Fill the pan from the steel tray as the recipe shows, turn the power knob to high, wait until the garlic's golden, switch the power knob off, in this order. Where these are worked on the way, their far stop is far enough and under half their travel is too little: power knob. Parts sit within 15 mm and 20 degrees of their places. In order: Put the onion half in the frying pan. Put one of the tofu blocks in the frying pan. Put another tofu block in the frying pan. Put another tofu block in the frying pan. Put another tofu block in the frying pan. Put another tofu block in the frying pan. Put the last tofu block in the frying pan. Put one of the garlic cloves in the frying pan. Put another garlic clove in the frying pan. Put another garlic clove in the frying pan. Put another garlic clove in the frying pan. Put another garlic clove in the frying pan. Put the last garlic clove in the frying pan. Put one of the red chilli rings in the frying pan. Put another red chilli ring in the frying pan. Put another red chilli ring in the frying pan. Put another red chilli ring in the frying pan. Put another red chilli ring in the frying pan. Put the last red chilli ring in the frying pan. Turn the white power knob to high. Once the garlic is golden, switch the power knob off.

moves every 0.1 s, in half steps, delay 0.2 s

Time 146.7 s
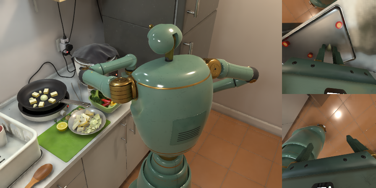C537 R599787568500600500592500540110e661696559 L489745588500600500403500475024e430689545

hold
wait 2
L500478500
L498456500
L491436493500498500500
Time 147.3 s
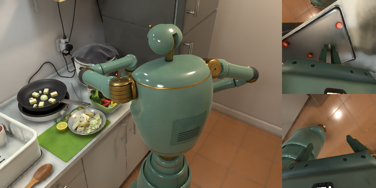C537 R599787567500600500592500540110e661696559 L489745588500600500403500475014e430689545

L481426481498496500500
L462422468498494500500
L446424457500494500500
L434430452500494500500
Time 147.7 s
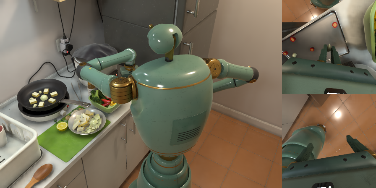C537 R599787568500600500592500540110e661696559 L487733586500600500404500473014e427680545

L427436450498494500500
L420444452498492500500
L416452451498492502500
L410460450498494502500
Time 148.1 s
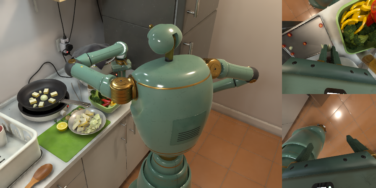C537 R598787567500600500592500540110e661696559 L473718577500600501405501469014e416669532

L408466450498494500500
L404472451498492500500
L402478453498492502500
L402484453498494502500
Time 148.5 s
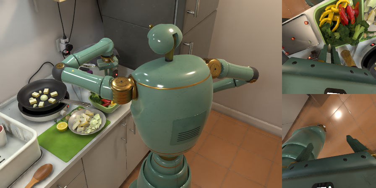C537 R599787567500600500592500540110e661696559 L455709567500600501407501464014e406664513

L402490453498494502500
L400496455500492500500
L397500456500492500500
L399504456498494502500
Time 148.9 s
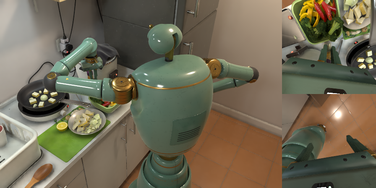C537 R599787567500600500592500540110e661696559 L434705557500600500409500459014e402665493

L399508456498494502500
L399514456500492502500
L399518456500492502500
L401524459500492502500
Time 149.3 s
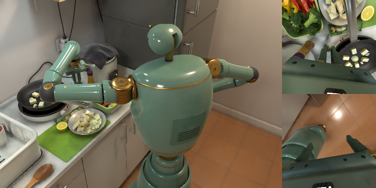C537 R599787567500600500592500540110e661696559 L412706549501600500411501455014e402668478

L405528461500494502500
L409534462500494502500
L415538463500494502500
L428538467500494502500
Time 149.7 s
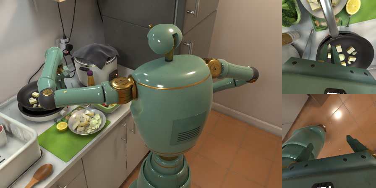C537 R599787567500600500592500540110e661696559 L391711540501600500413501450013e404669470

L445536476500494502500
L464532484
L479526491
L491516495
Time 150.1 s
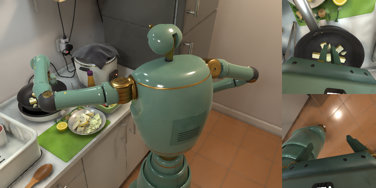C537 R598787567500600500592500540110e661696559 L376719534500600500416500446013e404670468

hold
hold
hold
hold
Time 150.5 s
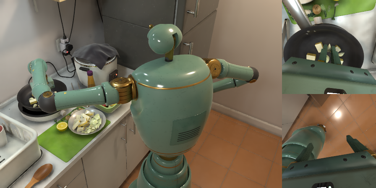C537 R598787567500600500592500540110e661696559 L373723533500600500416500446013e404671467

hold
hold
L502498500
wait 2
L500500500
hold
L500502500
L500512498
L503524496
L503530496
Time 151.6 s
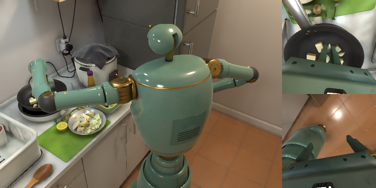C537 R598787567500600500592500540110e661696559 L373723533500600500416500446013e404671467

L500530498
L500522498
L500512500
L500504500
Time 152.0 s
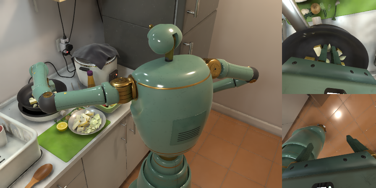C537 R598787567500600500592500540110e661696559 L373729532500600500416500446013e404671467

L500500500500498500503
hold
hold
hold
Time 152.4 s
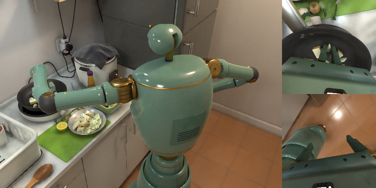C537 R599787567500600500592500540110e661696559 L373730532500600500416500445016e404672467

L500476498
L504452499
L516440500500490500500
L534440503500476500500
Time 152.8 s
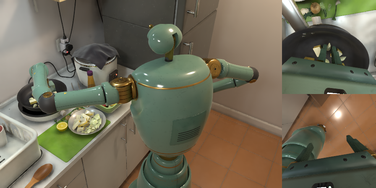C537 R598787568500600500592500540110e661696559 L373727532500600500416500445016e404671467

L555446508500468500500
L573454513500464500507
L580464518500462498500
L584472521498462498500
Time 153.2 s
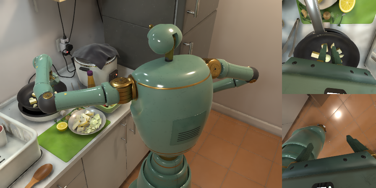C537 R598787567500600500592500540110e661696559 L382715533499600500428500431016e405670465

L586478523498462498500
L587482527500460500500
L586486531500460498500
L586490533498462498500
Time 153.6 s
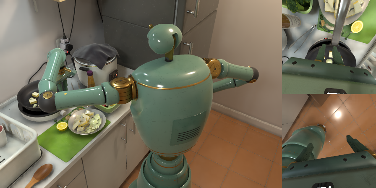C537 R598787567500600500592500540110e661696559 L400709538499600500450500414023e405669466

L586494535498462498500e489492547
L586496535500462498500e491488549
L583496537500462500500e491488557
L583500539500462500500
